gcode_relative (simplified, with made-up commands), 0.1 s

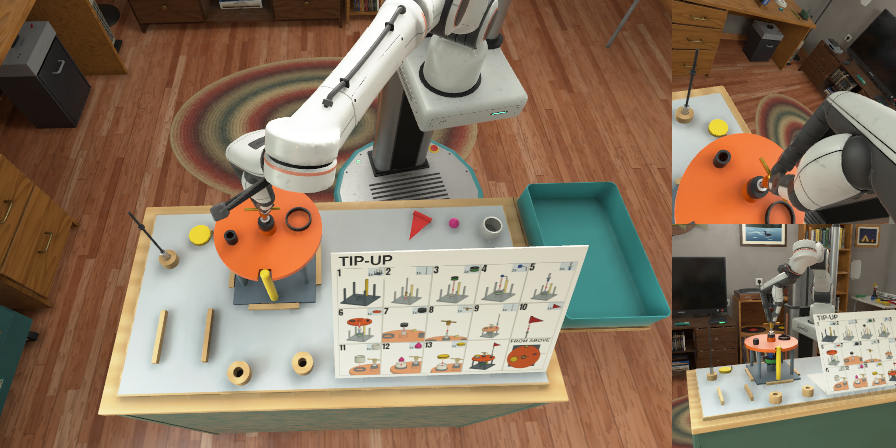R 486 -545 245, 1 -4 -100, -93 -37 0, 0, tips 21 56 177, 24 72 178, 9 62 96, -14 58 86, -30 57 77. Camera 920 -484 892, -48 9 -87, 20 98 -1

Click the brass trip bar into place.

G91 G1 X-0.2 Y0.3 Z-5.3
M100 (thumb) 1.9 12.8 -6.5
M100 (index) 2.8 -12.6 -7.2
M100 (middle) 0.0 -0.1 -1.1
M100 (little) -0.3 -0.1 -1.1
